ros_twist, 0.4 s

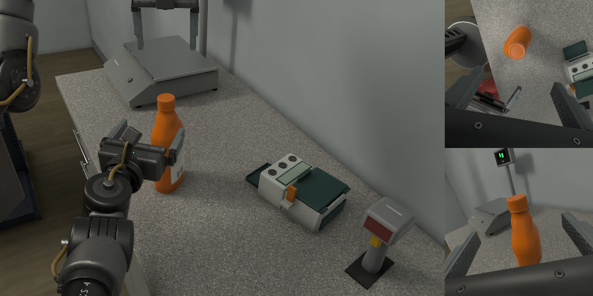R 303 357 231, -8 100 -1, 100 8 0, 110. L 302 453 379, 0 0 -100, 93 38 0, 91. Camera 580 -203 668, -18 77 -61, 96 27 5

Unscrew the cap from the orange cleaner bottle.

right_twist: {linear: {x: -0.004, y: 0.030, z: -0.033}, angular: {x: 0.02, y: 0.01, z: 0.00}}
right_gripper: {position: 0.110}
left_twist: {linear: {x: -0.016, y: 0.011, z: 0.010}, angular: {x: 0.00, y: -0.01, z: -0.97}}
left_gripper: {position: 0.088}
